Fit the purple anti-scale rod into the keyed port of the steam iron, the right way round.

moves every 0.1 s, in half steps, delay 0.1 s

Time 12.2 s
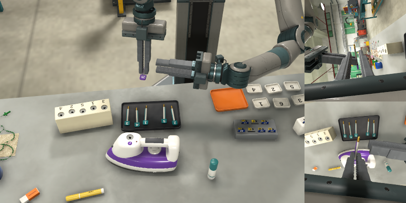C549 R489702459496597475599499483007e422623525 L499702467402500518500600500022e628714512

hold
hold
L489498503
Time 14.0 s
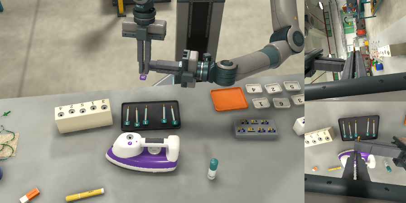C549 R489702459496597475598499483007e422623524 L488702468402501518501600500005e620713510

hold
R503496504
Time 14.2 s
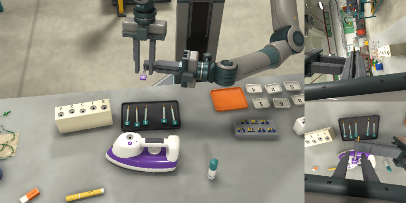C549 R489702459496597474599500483034e423623524 L488702468402501517501600500005e620713510

L503498504496500500500
R502488508 L503498504478500504500
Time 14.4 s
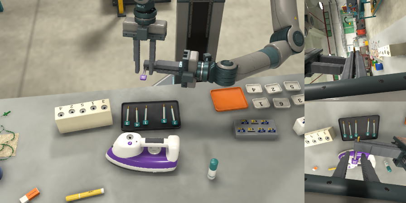C549 R489702459496597474599500483034e423623524 L488702468402501517501600500005e620713510

R504478514 L503496504451500507500
R506464519 L501496503419500515500
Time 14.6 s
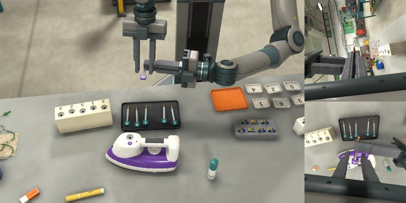C549 R489702459496597474599500483034e423623524 L488702468402501517500600494005e620713510

R507454524 L501496503392500519500e476524514
R507448529 L501498503377502522500
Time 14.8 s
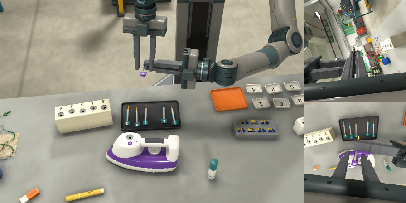C549 R489699461496597474598500483034e422622525 L488702468401501517496595470005e619715511

R508446532 L503498504371502521500
R509444530 L503498504370502523500e474522515
